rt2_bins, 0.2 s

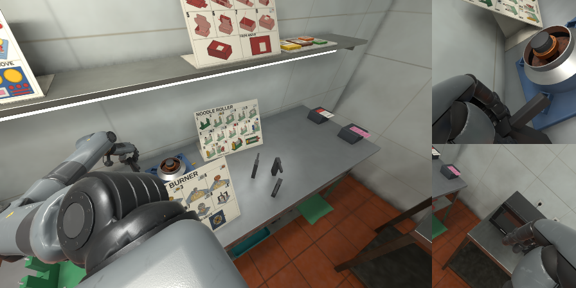R 511 -330 586, 0 0 -100, 100 0 0, 96, tips 17 -13 122, 29 106 123, 6 107 125, -18 107 121. L 73 756 147, -5 16 -99, -96 -28 1, 14, tips 17 -29 123, 25 -59 125, 6 -60 124, -14 -42 56. Base. Head 54 43. Camera 98 68 768, 43 60 -68, 81 -58 0

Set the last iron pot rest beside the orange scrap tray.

0 128 128 128 128 128 128 0 128 128 128 128 128 128 128 128 128 128 128 128 115 131 120 128 128 105 255 128 128 128 128 128 128 128 128 128 128 128 128 128 128 128 128 128
